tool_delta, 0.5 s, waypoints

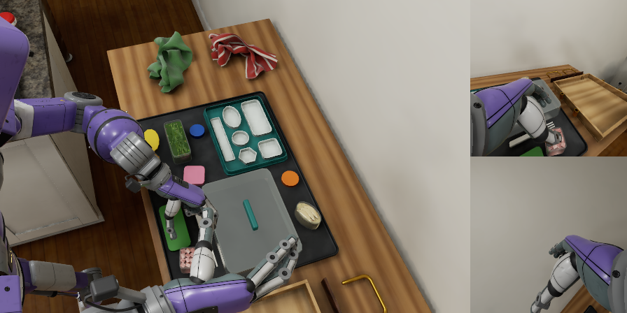R 36 520 208, 38 13 92, 93 -7 -37, 96, tips 15 -12 123, 21 106 124, 4 106 125, -13 107 122. L -66 887 349, 7 80 -59, -99 -2 -14, 62, tips 15 -8 124, 24 -85 125, 7 -85 125, -10 -41 66. Base. Camera 1897, 3 85 53, 100 -4 0

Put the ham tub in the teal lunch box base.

R500500500 L471509575496490509501t500501500i500501500m500500500r500500500
